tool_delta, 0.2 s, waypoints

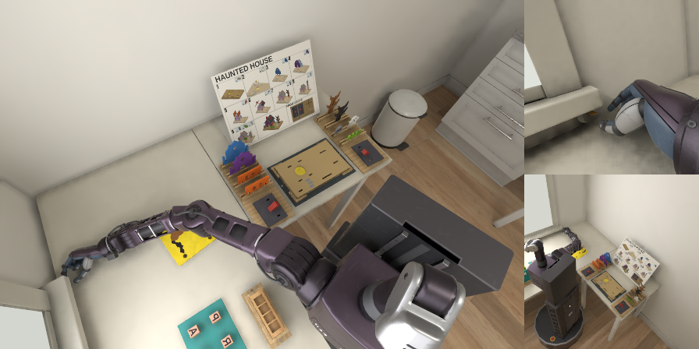R -545 906 166, -42 43 -80, -89 -34 29, 11, tips 13 23 105, 13 55 105, 5 37 62, -8 34 56, -18 33 51. Base. Camera 921, 3 86 51, 100 -3 0

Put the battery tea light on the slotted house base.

R504501511500500500499t500500500i500500500m500500500r500500500l501500499 B500500500
